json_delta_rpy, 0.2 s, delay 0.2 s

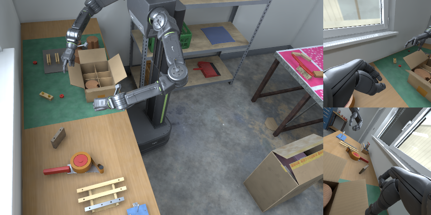R 528 -56 249, 14 24 -96, 64 72 27, 57, tips 7 -3 105, 17 35 53, 3 99 104, -9 32 50, -18 32 45. L 474 322 302, -19 -54 -82, -94 34 0, 7, tips 17 -29 105, 18 -49 105, 3 -49 105, -11 -50 102, -23 -57 92. Base. Camera 730 1180 1336, -39 -52 -76, -87 48 12

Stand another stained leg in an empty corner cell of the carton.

{"right": {"position": {"x": 15.5, "y": -19.7, "z": 1.4}, "rotation": {"roll": 1.4, "pitch": -5.4, "yaw": -5.0}}, "left": {"grip": 0.10}}
